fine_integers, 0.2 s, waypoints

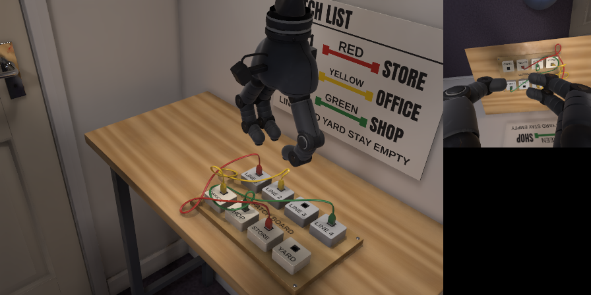R 354 -773 239, -1 0 -100, 76 65 -1, 36, tips 0 -30 159, 15 29 160, -15 28 160. Base. Camera -202 -790 605, 82 15 -55, 19 -98 1
35366,-77318,23944,-13086,-28492,48,3595,0,-2993,15875,1517,2874,15996,-1517,2830,16034,0,0,0

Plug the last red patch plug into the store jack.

done
